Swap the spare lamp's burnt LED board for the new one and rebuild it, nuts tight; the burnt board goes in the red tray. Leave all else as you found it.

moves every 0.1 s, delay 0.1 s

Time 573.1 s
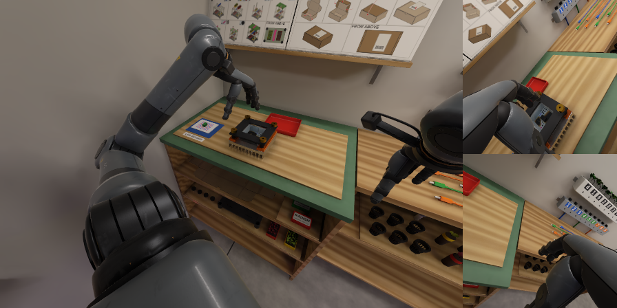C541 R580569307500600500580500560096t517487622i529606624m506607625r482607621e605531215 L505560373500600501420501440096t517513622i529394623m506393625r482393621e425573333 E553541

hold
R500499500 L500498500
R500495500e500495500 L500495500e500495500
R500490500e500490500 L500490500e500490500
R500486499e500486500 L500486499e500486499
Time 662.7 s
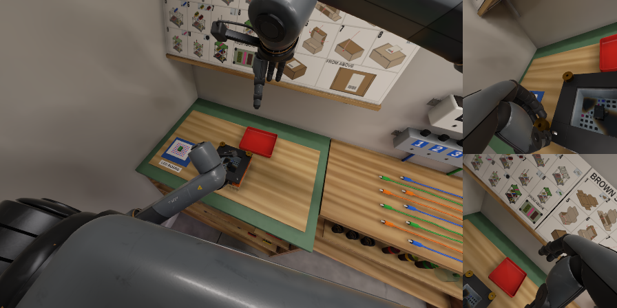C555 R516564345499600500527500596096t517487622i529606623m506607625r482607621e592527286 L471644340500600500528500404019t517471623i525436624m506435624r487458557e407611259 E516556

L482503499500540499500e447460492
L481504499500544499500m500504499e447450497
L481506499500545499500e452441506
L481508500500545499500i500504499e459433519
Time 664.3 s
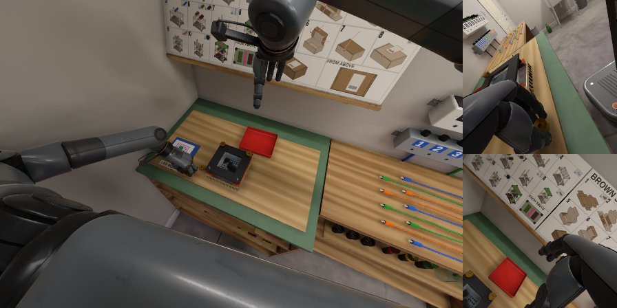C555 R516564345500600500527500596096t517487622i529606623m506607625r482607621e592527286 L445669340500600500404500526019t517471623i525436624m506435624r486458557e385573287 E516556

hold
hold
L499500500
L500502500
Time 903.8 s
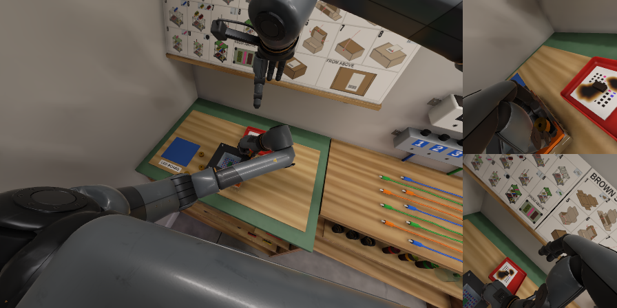C555 R516564345500600500527500596096t517487622i529606623m506607625r482607621e592527286 L516653356500600500582500443018t516471623i525436624m506437624r486457556e461609294 E516556

hold
L500500500
hold
hold
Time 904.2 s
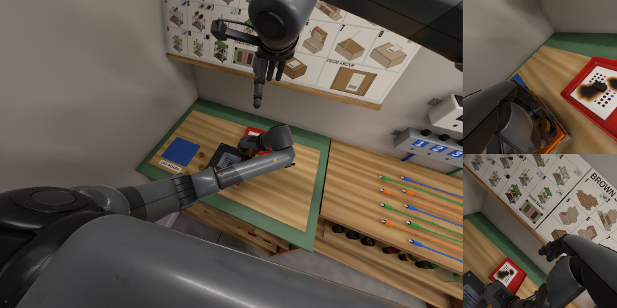C555 R516564345500600500527500596096t517487622i529606623m506607625r482607621e592527286 L516652356500600500582500443018t516471623i525436624m506437624r486457556e461609293 E516556

hold
L499500498501523499500
L499500497501547499500
L499500497500555500500t502483495m500508497e439499507
L499500498500556500500
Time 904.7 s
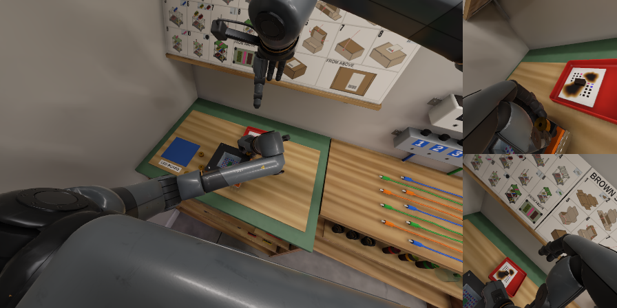C555 R516564345499600500527500596096t517487622i529606623m506607625r482607621e592526286 L516652356500600501540501408018t517471623i525435625m506437624r486457556e444610295 E516556

L499500498500557500500
L499500499500557500500t500485495e445476512
L499500499500557500500
L499500499499556499500
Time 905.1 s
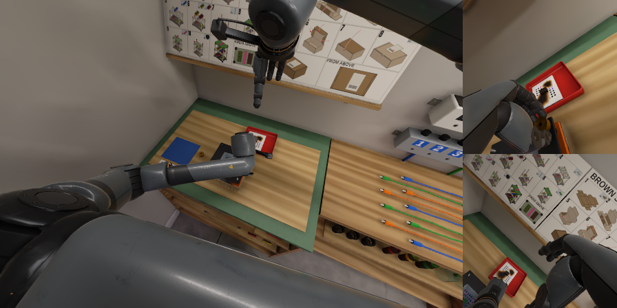C555 R516564345499600500527500596096t517487622i529606623m506607625r482607621e592526286 L516652356499600501456500410018t517470623i525435625m506437625r486457556e421600300 E516556

L499499499499554499500e473457526
L499499499499552499500
L499499499499547500500
L499499498499542500500
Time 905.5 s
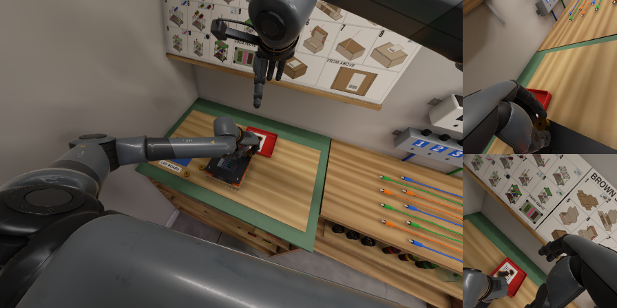C555 R516564345500600500527500596096t517487622i529606623m506607625r482607621e592526286 L516652356500600501406500466018t516470623i525435625m506436625r486457556e414581312 E516556

L499499498499540500500
L499499498499540500500
L500498498499541500500
L500498498499544500500
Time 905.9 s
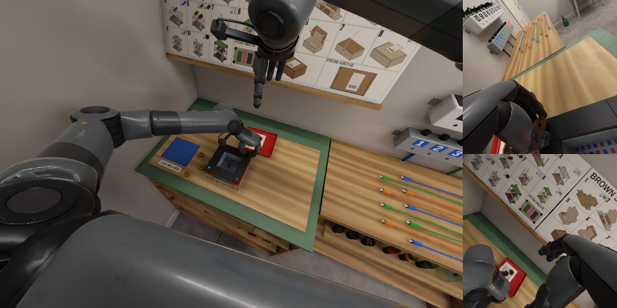C555 R516564345500600500527500596096t517487622i529606623m506607625r482607621e592526286 L515652356500600501403500526018t515470623i525435625m506436625r486457556e423574320 E516556

L499498498500551500500
L499498499500555500500
L498498500499556500500
L498499500500556500500e564493505
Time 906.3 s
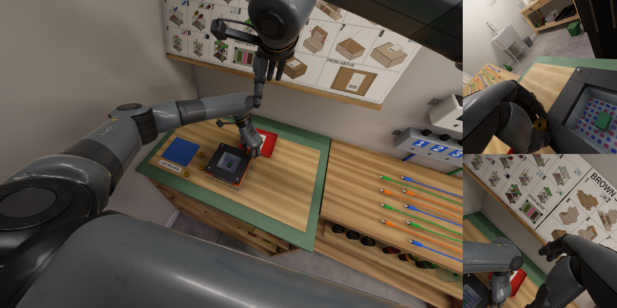C555 R516564345500600500527500596096t517487622i529606623m506607625r482607621e592526286 L515652356501600500452500588018t515471623i525436625m506436625r486457556e445575324 E516556

L499500500501556501500t503485496
L499500500501545501500
L499500500500523501500
L498500500
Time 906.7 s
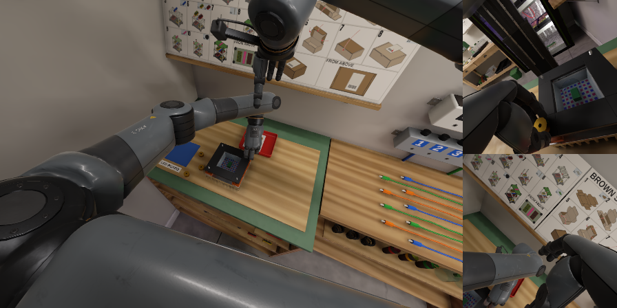C555 R516564345499600500527500596096t517487622i529606623m506607625r482607621e591526286 L515652356501600499512500599018t516472623i525437624m506437624r486457556e465573323 E516556

hold
hold
L499499500500500500500
hold
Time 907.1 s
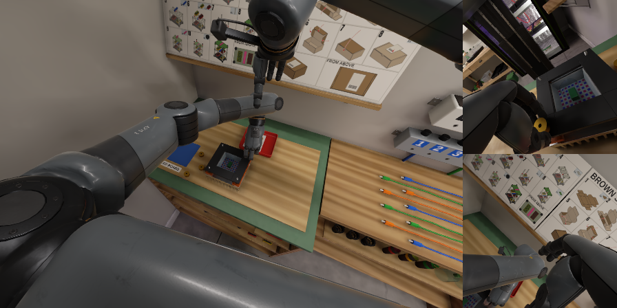C555 R516564345499600500527500596096t517487622i529606623m506607625r482607621e592526286 L516652356501600499514501599018t516472623i525437624m506437624r486457556e466573323 E516556

hold
hold
L498500500501499500500t502489497i500504498m500504498
L498499500501498501500t500497500i500501500m500501500
L498499499501497501500t500501500i500499500m500499500
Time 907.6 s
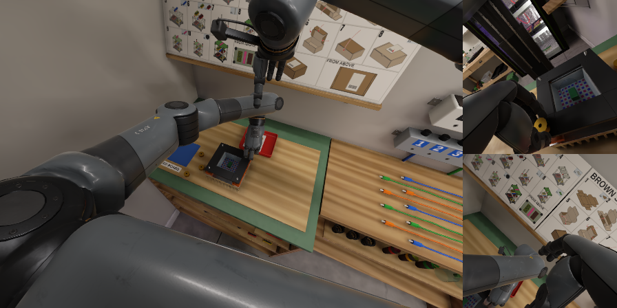C555 R516564345499600500527500596096t517487622i529606623m506607625r482607621e592526286 L516652356501600499513500599019t516472623i525437624m506437624r486457556e465573323 E516556

L498498499501494500500t500501500i500499500m500499500
L499497499501475500500t500501500i500498500m500498500
L500497499500455500500t501501499i500497500m500498499
L500496498500447499500t501505500i501493501m500492500r500501502e441505503
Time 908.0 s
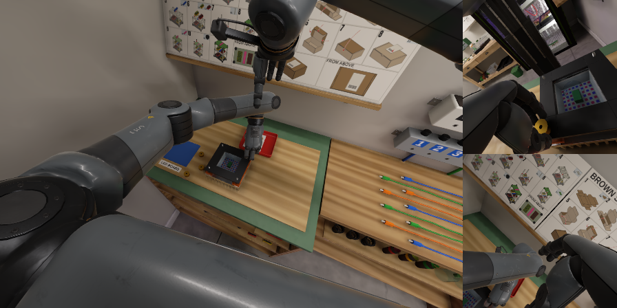C555 R516564345499600500527500596096t517487622i529606623m506607625r482607621e592526286 L515651356500600501486499599024t515475624i525435624m506435625r486457556e453574324 E516556

L501497498500445499500t501506500i501494500r500501505e438502498
L502498497499445499500t501503500i500495500r500501505
L503499497499446499500r500501505
L503500499500449500500t500499500r500501505
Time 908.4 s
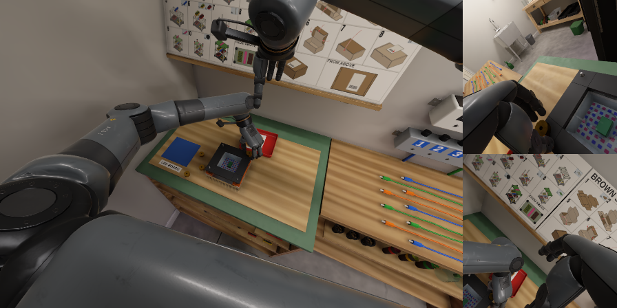C555 R516564345499600500527500596096t517487622i529606623m506607625r482607621e592526286 L516651355499600500419499558036t517480623i526428625m506428625r487458561e429575322 E516556

L502501500500452500500r500501504
L501500501500458499500r500501503
L500500501501462498500
L501499501501463498500
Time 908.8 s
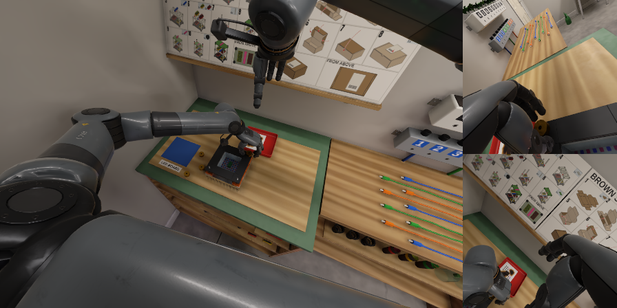C555 R516564345499600500527500596096t517487622i529606623m506607625r482607621e592527286 L516651356499600500400499494035t517479624i526427625m506428625r487460566e417575317 E516556

L501499501500461499500
L501499501500456499500
L500499501501451499500
L501499500501448500500
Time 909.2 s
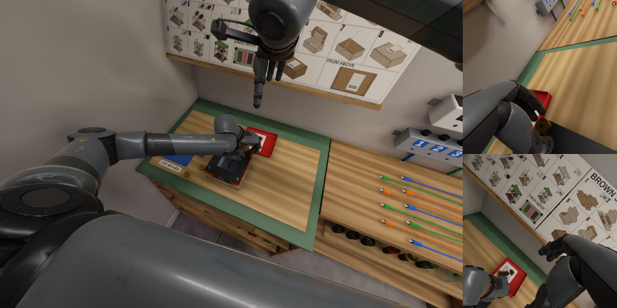C555 R516564345499600500527500596096t517487622i529606623m506607625r482607621e592526286 L516651356500600499423499436035t517479624i526427625m506428625r487460567e416590307 E516556

L501500500501445500500
L501500499501444500500
L501500499501445500500e547527487
L500501499501446501500
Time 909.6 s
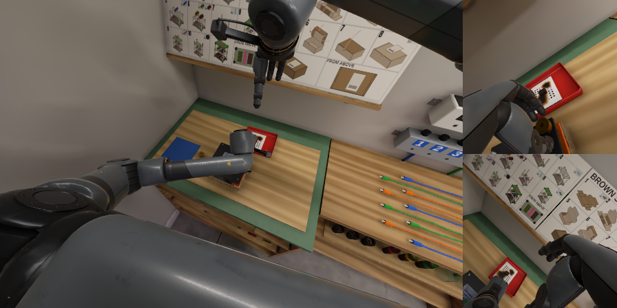C555 R516564345500600500527500596096t517487622i529606623m506607625r482607621e592526286 L516651356501600499494499400035t517479624i526427625m506428625r487460567e432605299 E516556

L499502498500448501500
L499502498500455500500e547507493
L500502500501462501500
L501500503500469501500
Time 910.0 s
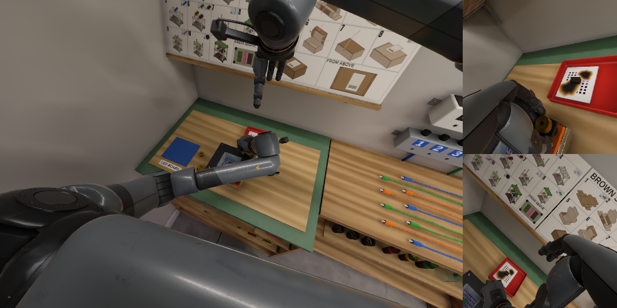C555 R516564345500600500527500596096t517487622i529606623m506607625r482607621e592526286 L515653355501600500562499421035t517479624i526427625m506427625r487460567e452609296 E516556

L502498503500475500500
L502499502500486500500
hold
hold
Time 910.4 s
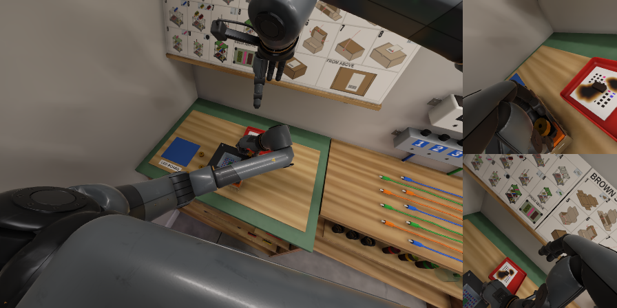C555 R516564345500600500527500596096t517487622i529606623m506607625r482607621e592527286 L516653356501600500583500444035t517479624i526427625m506427625r487460567e460608295 E516556

hold
L499499500t500494500i500505500m500505500
L500499501500501501500t500490500i499510500
L500499501t500495500i500505500m500506500
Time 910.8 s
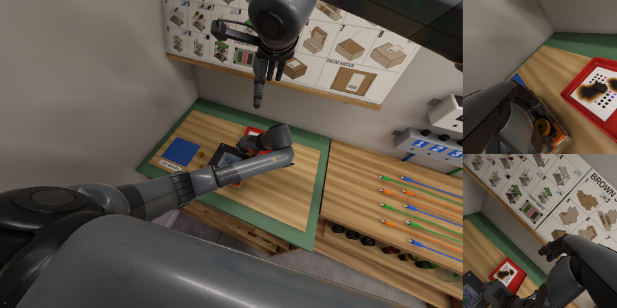C555 R516564345500600500527500596096t517487622i529606623m506607625r482607621e592527286 L516652357500600500582500443030t516476624i526430625m506430625r487460567e460608295 E516556

L500499501500502500500t501501500i500505500m500506500
Lt501498500i500501500m500501500
L499500500500505500500t501493499i500503500m500501499r500500499
L500500499500524500500t501487497i500505499m500503498r500500497
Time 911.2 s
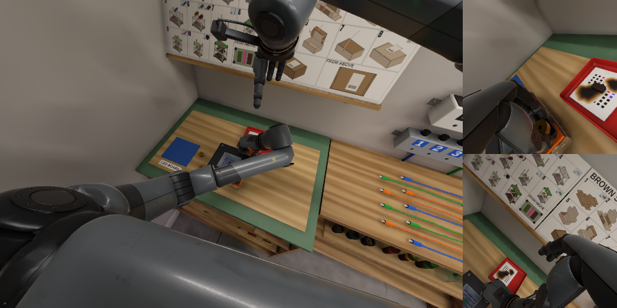C555 R516564345499600500527500596096t517487622i529606623m506607625r482607621e592527286 L516652357500600500581500441023t517475624i525436625m506435625r487460566e459608295 E516556

L500500498500545500500t502481495i499507498m500506497e450501507
L499499498500555500500t501483495r500500497
L499499499500557500500t501483495i499508497m500507497r500500497
L499500500500556500500r500500497e443481511
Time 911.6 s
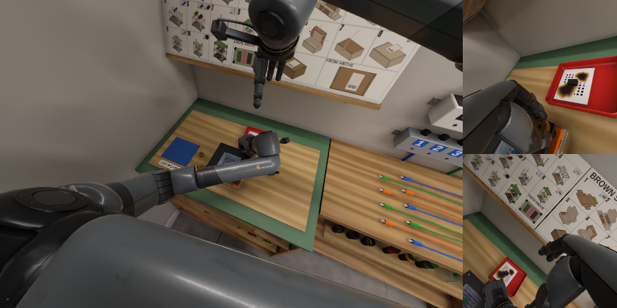C555 R516564345499600500527500596096t517487622i529606623m506607625r482607621e592526286 L516652356499600500527500404018t518471623i525437625m506436624r487460563e436607299 E516556

L498499500500557499500m500507498r500500497
L498499501500557499500r500500497
L498499501500556500500e465461520
L498499501500553500500
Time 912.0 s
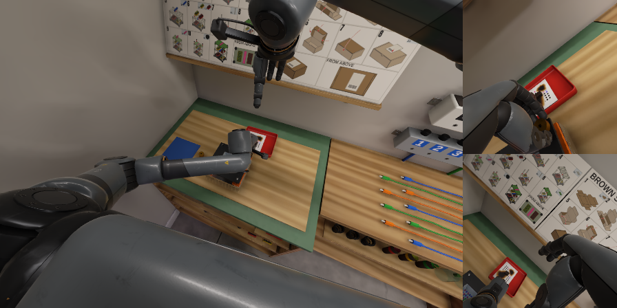C555 R516564345499600500527500596096t517487622i529606623m506607625r482607621e592526286 L516652356499600500445500417018t518471623i525437624m506436624r487460559e417593306 E516556

L499499501499550499500t500484495r500499499
L499498501499545499500
L499498501499542499500
L499498501499539500500r500499499
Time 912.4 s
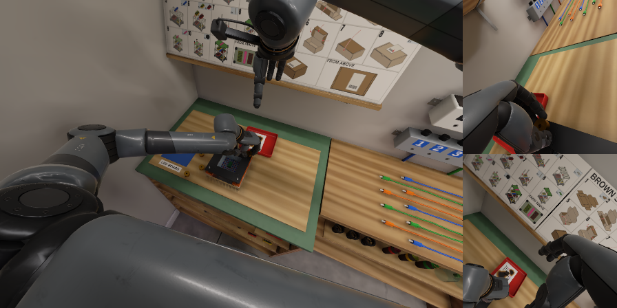C555 R516564345500600500527500596096t517487622i529606623m506607625r482607621e592526286 L516652356499600500406499467018t518471623i525437624m506436624r487459558e415579314 E516556

L500498500500538500500
L500497500500540499500
L500497500499543499500
L500497500499549500500
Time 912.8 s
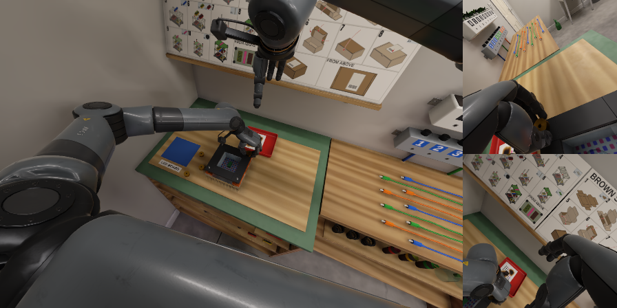C555 R516564345500600500527500596096t517487622i529606623m506607625r482607621e592526286 L516652356499600501406499533018t517471623i525437624m506435624r487458557e427573322 E516556

L499497501499555500500
L499497501499557500500
L499498501500556500500e563493504
L499499501500556500500
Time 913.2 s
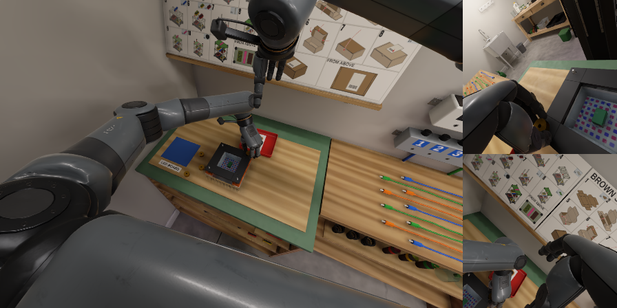C555 R516564345500600500527500596096t517487622i529606623m506607625r482607621e592526286 L515652356500600500460500592018t517471623i525437624m506435624r487458557e451573325 E516556

L500499501500547501500
L500499500500526501500
hold
hold
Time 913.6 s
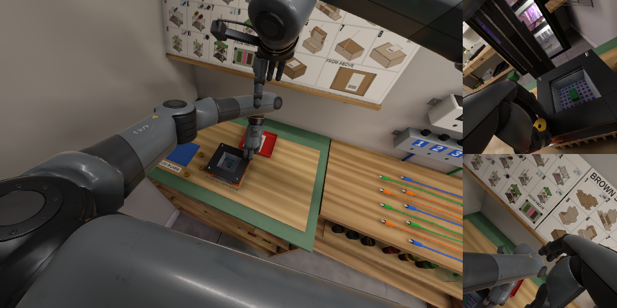C555 R516564345499600500527500596096t517487622i529606623m506607625r482607621e592526286 L515652357500600500513500599018t517471623i525437624m506436624r487458557e465572323 E516556

hold
Lt500491498i500505499m500505498r500499500
L500499499501499501500t500498500i500501500m500501500r500499500
L500499499501498500500t500501500i500499500m500499500r500501500
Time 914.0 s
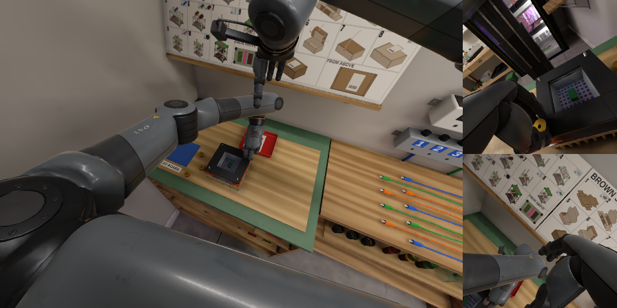C555 R516564345499600500527500596096t517487622i529606623m506607625r482607621e592527286 L515652356500600500513500599019t517472623i525437624m506435624r486458557e465572323 E516556

L499499499500494500500t500501500i500498500m500498500r500501500
L500498499500476500500t500501500i500498500m500498500
L501496498500457500500t500501500i500497500m500497500e453501507
L500496498500448500500t500505499i501493500m500494500r500501503e441501504
